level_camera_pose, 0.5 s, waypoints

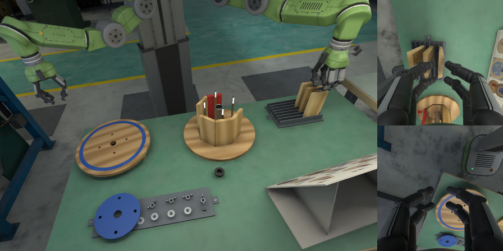R -569 448 691, 0 100 0, 86 0 51, 24, tips 19 -20 147, 18 20 146, -18 20 147, -18 -20 146. L 467 485 687, 0 100 1, 15 1 -99, 17, tips 19 16 146, 18 -16 146, -18 -16 146, -18 16 146. Base. Camera 660, -6 68 73, 100 9 0
R358612423500600500586500551024t500500500i500500500m500500500r500500500 L617621422500600501515501401017t500500500i500500500m500500500r500500500 B500500500

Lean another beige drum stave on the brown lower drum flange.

L617628421500600500515500401017
